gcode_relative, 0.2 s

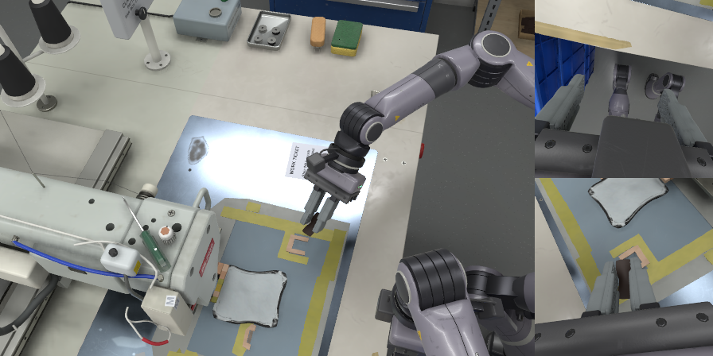R 578 -7 70, 26 62 -74, 92 -39 0, 18. L 399 195 173, 0 0 -100, 0 -100 0, 94. Camera 479 442 936, 20 -51 -84, -96 -28 -7

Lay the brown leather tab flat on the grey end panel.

T1 G91 G1 X24.1 Y42.3 Z-0.1 A2.1 B-2.4 C-13.5 S17.9
